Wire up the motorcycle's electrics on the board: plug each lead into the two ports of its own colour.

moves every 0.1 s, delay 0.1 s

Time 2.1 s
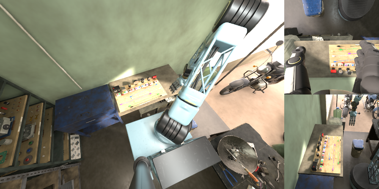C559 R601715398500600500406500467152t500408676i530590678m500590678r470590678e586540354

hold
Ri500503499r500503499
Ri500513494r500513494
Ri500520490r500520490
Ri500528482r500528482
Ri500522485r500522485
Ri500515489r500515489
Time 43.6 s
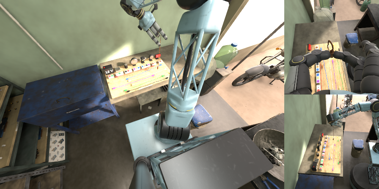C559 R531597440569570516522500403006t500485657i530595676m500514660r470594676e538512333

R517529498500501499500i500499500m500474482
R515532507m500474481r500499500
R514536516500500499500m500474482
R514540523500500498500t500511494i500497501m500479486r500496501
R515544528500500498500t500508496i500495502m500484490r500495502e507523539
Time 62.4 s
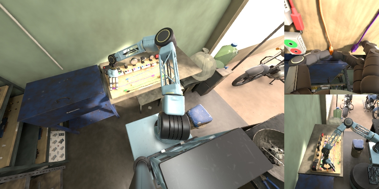C559 R416703407469592475546492412006t500483658i530595676m500512660r470598675e536585395

Rt500495500i500502499m500506500r500502499
Rt500494500i500512493m500508500r500514492
Rt500496500i500522487r500516490
Ri500524485r500515490
Ri500517488r500511492
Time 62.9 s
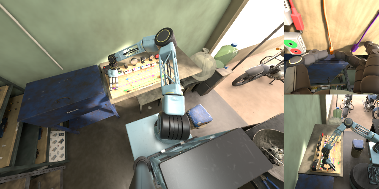C559 R416703407469592475546492412018t500478658i530605670m500519660r470609670e536585395

Ri500509493r500511491
R501503500501500502500i500505496r500508493
R502509499502501506500
R503511498502502507500r500505496
R504509500501501505500
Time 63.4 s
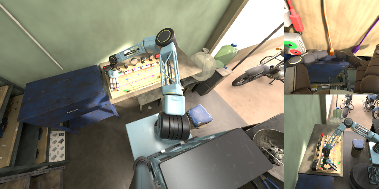C559 R416705407465591477546495411021t500477658i530625657m500521660r470620661e539586396

R502507500
R501508500r500502498
R501508499
R502507499502500502500
hold
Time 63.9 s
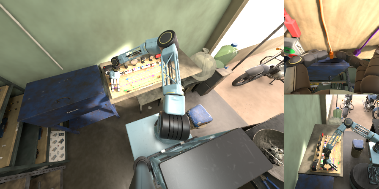C559 R417707407462589477545496411020t500477657i530627655m500521660r470625657e541589397

Rt500499501
hold
R502508499i500497502
R502510499
R502511499t500499502
hold
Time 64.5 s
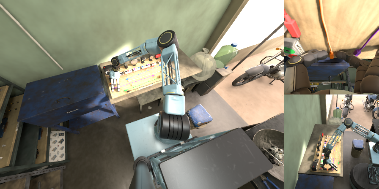C559 R416707408461589477545496411020t500477657i530627654m500521660r470625657e541589397

Ri500497503
Rt500498503i500496503
hold
Rt500498504i500497503
R502512499
Ri500497503
Rt500498504i500494506
Ri500493506
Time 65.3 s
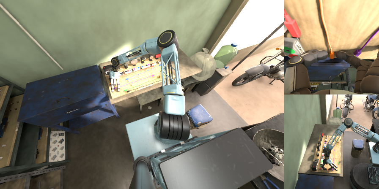C559 R416707408461589477544497411020t500478657i530628653m500521660r470625657e540589397

Rt500497504i500493507
Rt500497505i500492507
R502511499
R502509499t500496505i500490509
R502505498i500490509
R500501498501499502500i500490509
R497501497501498502500i500490509
R494504496
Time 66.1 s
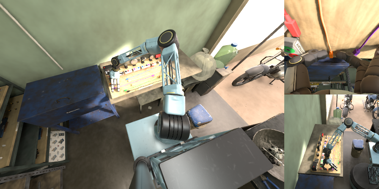C559 R417706407461589477545496411021t500476660i530625657m500521660r470625657e541588396

R493506497t500498501i500492507
R495508497i500493506
R496509498502500502500t500499501
Rt500499501
R497508497i500491507
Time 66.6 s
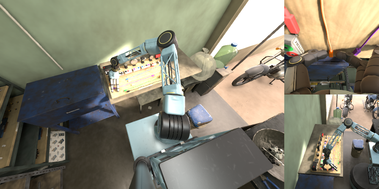C559 R415706406462589476547496412021t500476659i530625657m500521660r470625657e540590397

hold
R498508498502501502500t500499501i500492507
hold
hold
Rt500503500i500498501m500497500
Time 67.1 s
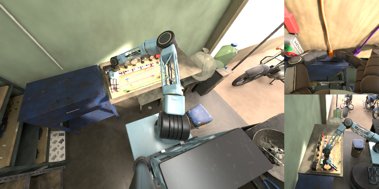C559 R415706406463589475547495412022t500476658i530624657m500521660r470625657e539590397

Rt500505500i500499500m500495500
Ri500501500m500495500
Rt500504500m500495500
Rt500503500m500495500
Rt500503501m500495500
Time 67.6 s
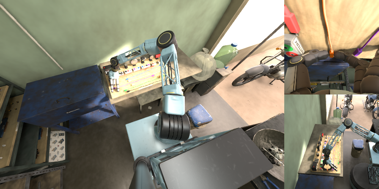C559 R415707407462589476547496412013t500479657i530628654m500515660r470625657e539590397

Rt500503501m500495500
Rt500500501m500500499
Rt500505497i500495505m500490494r500496503
Rt500512493i500493507m500479486r500493506
Rt500518490m500472481r500493506
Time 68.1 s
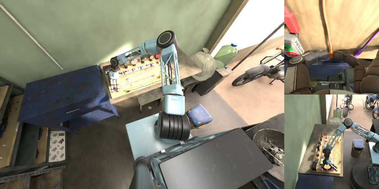C559 R415707406462589476547497412008t500480657i530629653m500511659r470623658e540590397

Rt500517491m500474482r500492506
R500503498t500517491i500491508m500473481r500492506
R500499498t500517491i500490509r500492506
R499493498r500492505
R499486499i500492507r500492505
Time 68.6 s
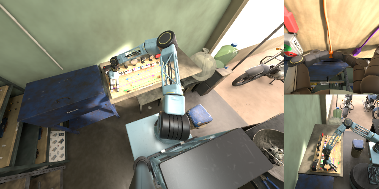C559 R415706406462589475547496412005t500482656i530625657m500511660r470612667e540590397

R500484500i500492507r500492505
R500486500t500514493i500492506m500476484r500492505
R500491501t500511495i500492506m500481488r500492505
Rt500509496i500490507m500484490r500492504
Rt500511495i500496503m500481488r500496502
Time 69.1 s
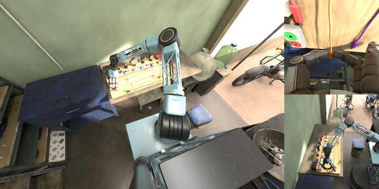C559 R415699406461589478546498411005t500482657i530609669m500511660r470600675e542585395

R500500500t500513493m500478485
Rt500514492m500476483r500499500
R501496500501500499500t500517490i500502499m500472479
R504491501502501496500
R508481502504502492500t500518490m500471479r500499500e490472490
R513470503506503487500e485458483
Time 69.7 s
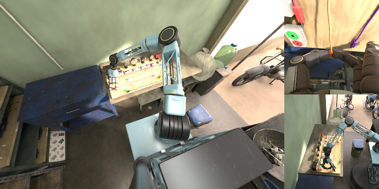C559 R416698406463590479546498411005t500482656i530607671m500511660r470595676e541582394

R516463504508503484500
R518458505509503482500
R521455506509504481500
R524451506509504480500
R527448507508504479500
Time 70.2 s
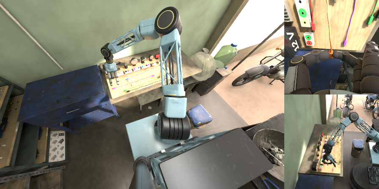C559 R426678409489599494540499408005t500483657i530606671m500511660r470595676e531556381

R529448508508505479500
R530449509507504480500
R532450509506504482500
R535451509506504483500
R537452509505503484500
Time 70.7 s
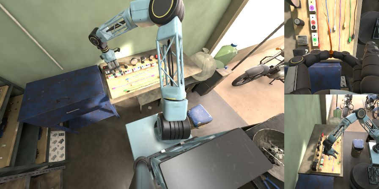C559 R442650414523597507532499405005t500483657i530606671m500511660r470595676e523536365

R538454510505502485500
R540456511504503486500
R541458510504503487500
R539463510503503488500
R537468510503502489500
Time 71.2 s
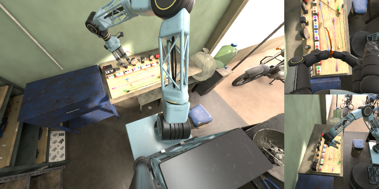C559 R464625419547587514527500404005t500483657i530606671m500511660r470595676e524525353

R534473510502502490500
R532477508502502491500
R531480509502502492500e507495494
R531483509502501493500e508496495
R532487511502501493500
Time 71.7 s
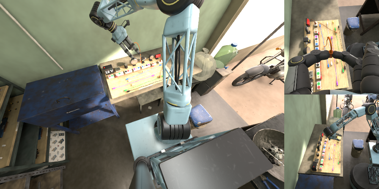C559 R483610424561578515524500403005t500483657i530606671m500511660r470595676e527520346

R533490512502501494500t500515492m500473481r500499500
R531498514501501495500t500517490m500470478
R530506514501501496500t500515492i500501499m500474482r500498501
R529516517501500496500t500511494i500499501m500478486r500496502
R527525518t500508496m500483490r500495502
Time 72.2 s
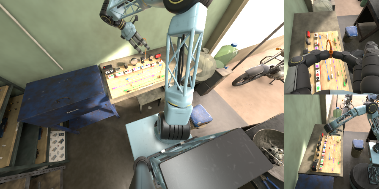C559 R500607431569571516522500402005t500483657i530606672m500511660r470593676e532519345

R525535520501500498500i500501499r500498501
R525542521501500498500t500510495i500502498m500480488r500502499
R525546523501499498500t500512493i500502499m500478485r500504499e508521527
R527548524501499497500t500514492i500498501m500475483e509524529
R530549525501499497500t500516491m500473480r500502499
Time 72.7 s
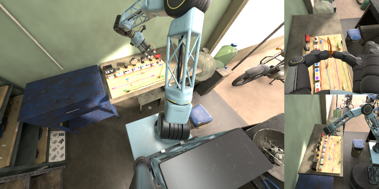C559 R515626442572568516522500403005t500482657i530606671m500511660r470592677e536527356

R530548525501498497500t500518490i500501499m500471478
R531546525501498496500i500506496
R533545525502498496500
R534545525502498496500t500517490m500470478r500501500
R534544525502497496500
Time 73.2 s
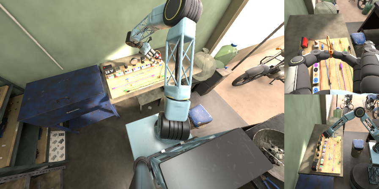C559 R532652456576562519524500403005t500483657i530602674m500511660r470594676e539541370

R531542525502495496500
R528539524502493496500e509526519
R519533522501488496500e508520514
R508528522501482497500e505513508
R494525524501476497500
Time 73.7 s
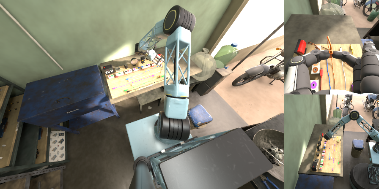C559 R548676470577555531538499408005t500483657i530602674m500511660r470595676e543557382

R485524525501472496500
R483524523501472496500
R484524518501475496500
R490520511501482497500
R494513506501488499500
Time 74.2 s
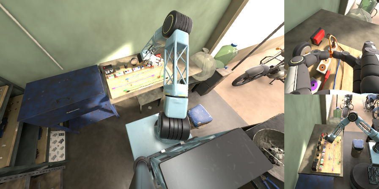C559 R542688482561550561573495431005t500483657i530602674m500511660r470595677e542561385

R497506502501494500500
R499501500501498500500t500516491m500471479r500499500
Rt500513493i500504498m500476483r500497501
Rt500510496i500502499m500481488r500495502
Rt500507497i500503498m500484491
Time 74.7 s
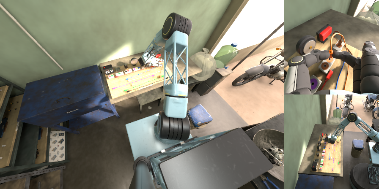C559 R540692484555548568579495440005t500483657i530603674m500511660r470593677e543563385

Ri500502499r500499500
R500501500r500502499
R500502500
R499504500t500508496i500502498m500484490r500503499
R499504500
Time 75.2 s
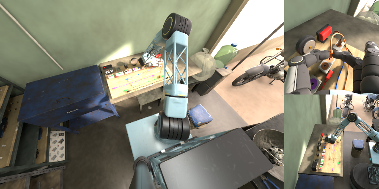C559 R540692484555548568580495440006t500482658i530606672m500511661r470592677e543563386

R499504501
R500504501i500496502
R500504500i500494504
R500504500
R500504500
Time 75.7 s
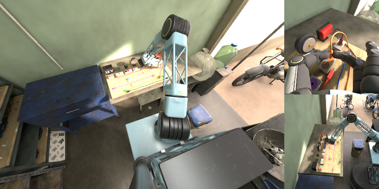C559 R540695484555548568580495440006t500482658i530604672m500511661r470593677e543565387

R500503500i500500499r500501499
R500502501
R501503501t500509495i500501499m500483489
R501504501t500511494i500496502m500480487
R500500500t500513493i500495502m500477485
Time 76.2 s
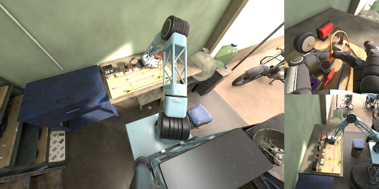C559 R540696484555548568580495440006t500482657i530601673m500511660r470594676e542566387

R500499500m500476484
Rt500513493i500497501
Ri500498501
hold
hold
R500501500t500515491m500474481
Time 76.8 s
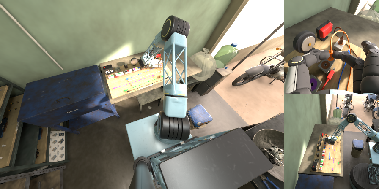C559 R540696484555548568580495440005t500482657i530595676m500511660r470594676e542566387

R500503500t500517490m500472478
Rt500516491i500499500m500472480r500500501
R500503500m500471479
Rt500517490m500470477
Ri500501500r500499500
hold
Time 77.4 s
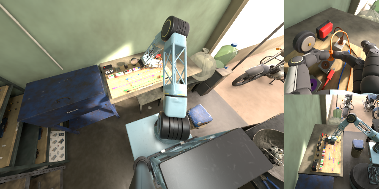C559 R540696484555548568580495440005t500483657i530594676m500511660r470594677e542567388

R500499499
R499495498
R499491498t500516491i500499500m500472479
R499488498
R499490498t500514493i500498501m500475483r500499501
R499492498t500510495i500495502m500480487r500495502
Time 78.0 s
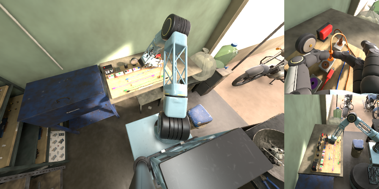C559 R540693484555548568580495440005t500483657i530594677m500511660r470594676e542564386

R499495499t500507497i500496502m500484491r500496502
Ri500499500r500499500
R500500500i500502499m500484490r500502499
hold
Rt500508496i500503499r500503499
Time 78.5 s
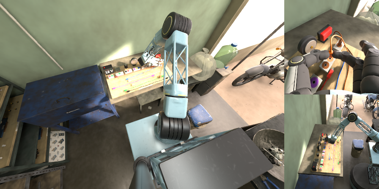C559 R539691483555548568580495440006t500482658i530591678m500511661r470591678e542562385

R500502500
R500505500
R501506500
R501505500
R501505500
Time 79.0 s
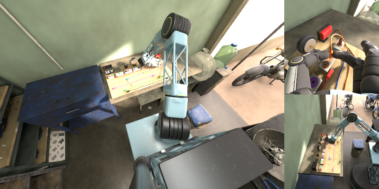C559 R540692483555548568580495440006t500482658i530594677m500511661r470594677e542563386

R500506501
R500506501
R501505500
R501504500
R501503501
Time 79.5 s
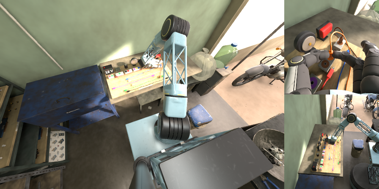C559 R540696483555548568580495440006t500482658i530594677m500511661r470594677e542565387

R501503501t500509495m500483489
R500500500t500512494i500501499m500479486
Rt500513493m500478484
Ri500501500
hold
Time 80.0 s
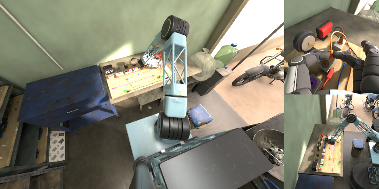C559 R540696484555548568580495440005t500482657i530594676m500511660r470594677e542566387

Rm500478485
hold
R501500500t500511494i500498501m500480486r500498501
R501501500t500508496i500497501m500484490r500497501
R501503500i500498500r500499500
R501504500t500509496m500483489
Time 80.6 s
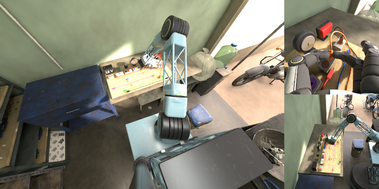C559 R540696484555548568580495440006t500482657i530593677m500511660r470592677e542566387

Rt500511495i500502499m500480487r500502499
Rt500513494m500478485
Rt500514492m500475482
Rt500517490m500472478
R501504500t500518490m500470478r500501500
R501506500
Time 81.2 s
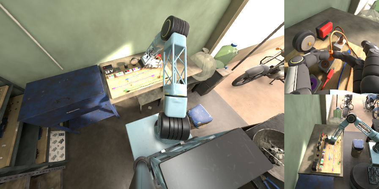C559 R540696484555548568580495440005t500482657i530595676m500511660r470594677e542566387

R501508499
R501510499
R501510500
R501510500
R501512500
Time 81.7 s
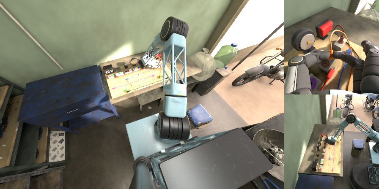C559 R540698484555548569579495440005t500483657i530595676m500511660r470595676e542568388

R501513500
R501515500
R501517500
R500501501500500500500
R501501501499500500500
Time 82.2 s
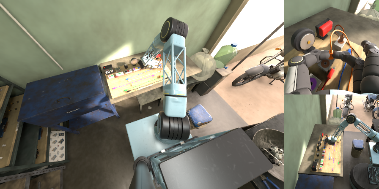C559 R540698484555548569579496439005t500483657i530595676m500511660r470595676e542568389

R501502501
hold
hold
hold
R501501500499499500500
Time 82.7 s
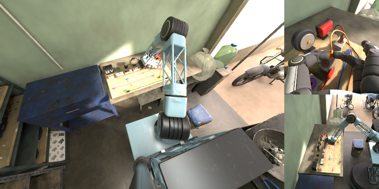C559 R540698484555548568579496439005t500483657i530595676m500511660r470595676e542567388

R501500500t500513493m500477485
Rt500505498m500491496
R501500500t500499500m500499500
Rm500501500
hold
Rt500499499
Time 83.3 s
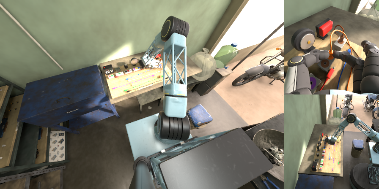C559 R540698484554549569580495440009t500481657i530595676m500513661r470595676e542567388

Rt500497499m500502499
Rt500495500i500510495m500506499r500510495
Ri500517491m500508499r500517491
Rt500497501i500520488m500505500r500517490
Rt500500501i500516489m500502500r500516489
R499497499t500502501i500514490m500499500r500514490
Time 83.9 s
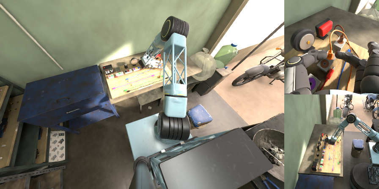C559 R540698484554549569580495440020t500476657i530612667m500519660r470610668e542567388

R498493498t500502500i500510492m500501500r500512491
R497487496t500501500i500506495
R497482493498500501500i500502498r500503497
R499475488494500504500t500499500m500501500
R503470483490500507500i500505496r500501499
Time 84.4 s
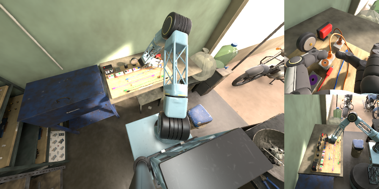C559 R539692481554551567580495440019t500478658i530621660m500520660r470623659e542562385

R508469475485500511500r500504496
R512471467481500514500i500503497e532453460
R514476460481500515500i500501499r500504496e535458459
R515483456481500514500e535467461
R515490457481499514500r500503498
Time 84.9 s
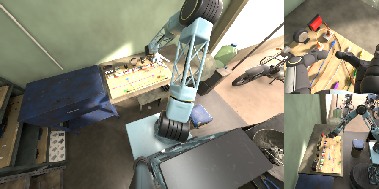C559 R544678464539578549581496441020t500477658i530625657m500521660r470622659e555539367

R515495460482499514500r500504496
R515499463483500513500r500503497
R513502467482500513500r500501499
R512504470482500514500
R509505479485499512500
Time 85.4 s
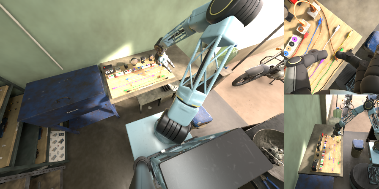C559 R551676442518596521582497443020t500477657i530625657m500521660r470625656e575532352

R505505489489499509500
R501504496493500505500
hold
R501500499
hold
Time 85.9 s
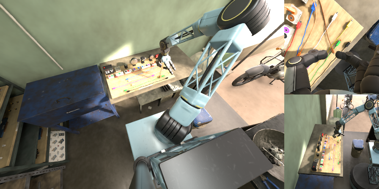C559 R553678437507599508583498444020t500477657i530625657m500521660r470625657e588538351

R500500500t500501500
R500502499498499501500
R499504498495497502500m500499500
R498511495489495504500t500501500i500499501m500498499
R497519491484492506500t500500501m500499500
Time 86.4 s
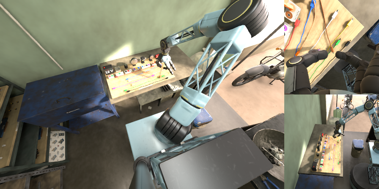C559 R552679437505600502584497446019t500478657i530625657m500520660r470625657e590540352

R496527488481490508500t500501500m500498499e518541526
R495532485479490509500m500500501e515548530
R494534486479490509500e513553531
R496534489482491509500i500500499e510552528
R498530492486494507500
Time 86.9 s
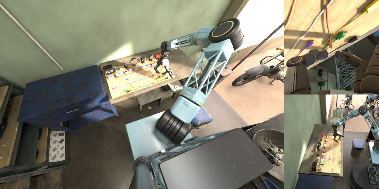C559 R550695429492594466593495464018t500478658i530624657m500519660r470625657e599563365

R499523495492497504500i500501499
R499516498496498502500
R500509499
R500504501
hold
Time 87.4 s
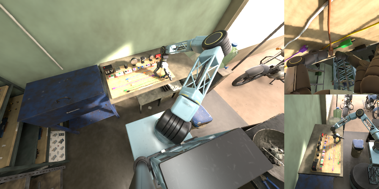C559 R549705427489589455595497470018t500478657i530625656m500520660r470625657e601578373

hold
hold
Rt500503500m500496499
Rt500505500m500494499
Rm500495500
Rt500504500m500495500
